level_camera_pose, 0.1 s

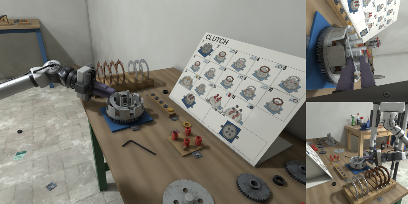R -131 312 575, 94 21 -27, 20 -98 -5, 12. Base. Camera 392, 3 51 86, 100 -5 0
R467578394594521473520402495012 B500500500

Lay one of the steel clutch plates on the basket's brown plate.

hold
